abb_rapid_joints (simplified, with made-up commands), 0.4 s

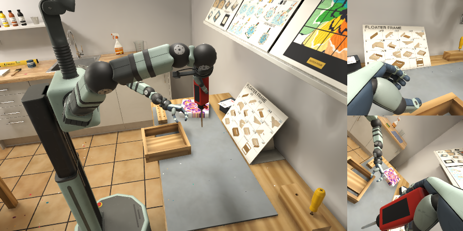R joints 153 43 19 63 17 -82 -93, 517 -350 473, 7 14 -99, 34 93 15, 25, tips -17 18 96, 17 52 103, 7 61 105, -11 60 102. L joints 63 37 92 96 7 14 -50, 553 -30 141, 0 -80 -60, -98 11 -14, 38, tips 13 -14 104, 18 -64 105, 3 -65 105, -10 -65 102. Torso joints 833. Base. Camera 224 -1018 816, 24 82 -53, 95 -32 -7
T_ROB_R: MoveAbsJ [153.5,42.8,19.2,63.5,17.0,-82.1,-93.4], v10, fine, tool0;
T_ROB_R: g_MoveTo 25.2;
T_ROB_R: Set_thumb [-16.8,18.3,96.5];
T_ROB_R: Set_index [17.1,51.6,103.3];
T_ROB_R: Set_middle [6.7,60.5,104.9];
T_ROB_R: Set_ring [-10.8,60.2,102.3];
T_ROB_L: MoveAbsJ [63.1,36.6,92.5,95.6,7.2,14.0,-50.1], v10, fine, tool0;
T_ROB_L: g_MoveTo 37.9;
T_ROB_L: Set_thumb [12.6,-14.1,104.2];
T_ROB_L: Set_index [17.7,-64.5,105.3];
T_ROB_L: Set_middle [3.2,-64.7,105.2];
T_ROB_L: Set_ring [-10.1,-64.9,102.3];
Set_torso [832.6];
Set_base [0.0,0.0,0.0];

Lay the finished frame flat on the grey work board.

T_ROB_R: MoveAbsJ [153.9,42.8,19.0,63.8,17.1,-82.1,-93.4], v10, fine, tool0;
T_ROB_R: g_MoveTo 10.4;
T_ROB_R: Set_thumb [9.3,64.0,77.8];
T_ROB_R: Set_index [16.8,29.5,92.1];
T_ROB_R: Set_middle [4.8,45.6,99.8];
T_ROB_R: Set_ring [-8.4,50.9,100.1];
T_ROB_L: MoveAbsJ [63.2,30.8,90.3,83.1,15.0,6.7,-41.4], v150, fine, tool0;
T_ROB_L: g_MoveTo 38.4;
T_ROB_L: Set_thumb [12.7,-13.9,104.2];
T_ROB_L: Set_index [17.8,-65.0,105.4];
T_ROB_L: Set_middle [3.2,-64.8,105.2];
T_ROB_L: Set_ring [-10.1,-64.7,102.3];
Set_base [0.1,0.1,0.0];
